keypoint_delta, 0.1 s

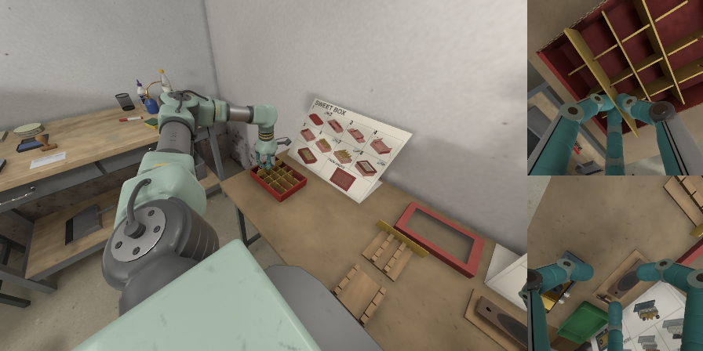R 467 371 26, 0 100 0, 67 0 75, 53, tips 0 -35 136, 30 18 136, -30 17 136. L 13 509 601, 3 100 3, 63 1 -78, 1, tips 0 9 147, 6 -5 147, -7 -5 147. Base. Head 52 43. Camera 1411, 0 69 73, 100 0 0

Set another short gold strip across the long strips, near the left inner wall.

R500500500497500497503500504i500500500m500500500 L500508499498500505503500498t500496497i496504497m503503498 B500500500
